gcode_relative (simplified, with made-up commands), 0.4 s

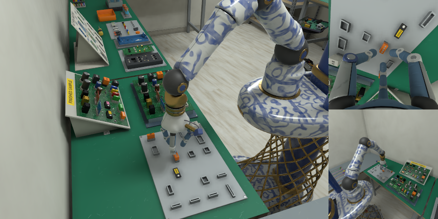R 523 199 69, 0 0 -100, 99 15 0, 34, tips 0 -26 147, 22 12 147, -21 12 146. Base. Camera 632 792 697, -10 -78 -62, -99 14 -2

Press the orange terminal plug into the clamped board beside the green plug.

G91 G1 X1.0 Y3.3 Z-6.5 A0.0 B0.0 C0.0 S34.2
